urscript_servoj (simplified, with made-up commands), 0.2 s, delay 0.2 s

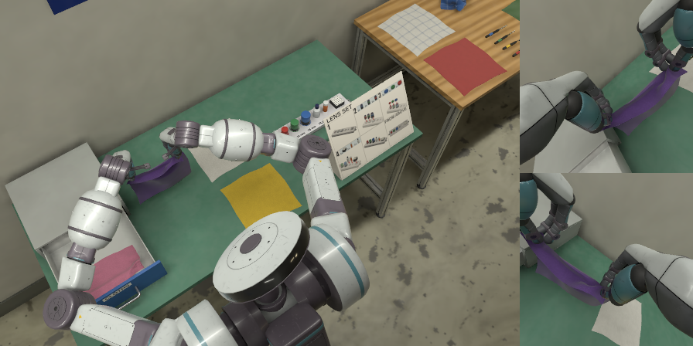R joints 91 33 -59 100 44 -87 50, 811 -75 254, 0 -1 -100, 100 8 0, 0, tips 22 51 152, 30 69 155, 6 68 154. L joints 92 38 -60 98 51 -79 39, 824 111 254, 0 1 -100, -97 23 0, 0, tips 22 -52 151, 30 -70 155, 6 -66 152. Torso joints 474. Base. Camera -260 201 1742, 46 -27 -85, -57 -82 -5
right: servoj([1.5882, 0.5750, -1.0381, 1.7524, 0.7662, -1.5268, 0.8727])
right: rq_move(255)
right: set_thumb([0.022, 0.051, 0.152])
right: set_index([0.030, 0.069, 0.155])
right: set_middle([0.006, 0.068, 0.154])
left: servoj([1.6096, 0.6547, -1.0528, 1.7164, 0.8904, -1.3843, 0.6753])
left: rq_move(255)
left: set_thumb([0.022, -0.052, 0.151])
left: set_index([0.030, -0.070, 0.155])
left: set_middle([0.006, -0.066, 0.152])
set_torso([0.474])
set_base([0.000, 0.000, 0.0000])

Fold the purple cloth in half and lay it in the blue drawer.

right: servoj([1.6065, 0.5731, -1.0313, 1.7617, 0.7829, -1.5518, 0.8756])
right: set_thumb([0.024, 0.068, 0.145])
right: set_index([0.029, 0.056, 0.149])
right: set_middle([0.006, 0.061, 0.151])
left: servoj([1.6252, 0.6585, -1.0411, 1.7306, 0.9072, -1.4135, 0.6841])
left: rq_move(254)
left: set_thumb([0.024, -0.067, 0.145])
left: set_index([0.030, -0.057, 0.149])
